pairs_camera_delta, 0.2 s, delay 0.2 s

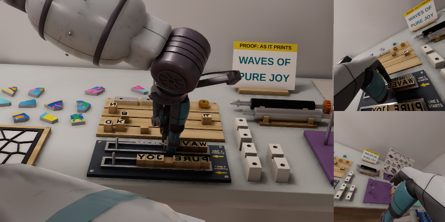R 375 -105 676, -5 89 45, 37 -40 84, 119, tips 21 -14 152, 30 130 154, 6 130 155. L 2 62 925, -4 89 45, 27 44 -85, 11, tips 21 -36 153, 24 -80 155, 9 -55 78. Camera 502, 5 -89 -45

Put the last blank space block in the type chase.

R: position x=+0 y=+0 z=+0 | L: position x=+0 y=-3 z=-1 grip=+4 thumb thumb_x=+1 thumb_y=+3 thumb_z=+0 index index_x=-1 index_y=-2 index_z=+0 middle middle_x=+0 middle_y=+1 middle_z=+10
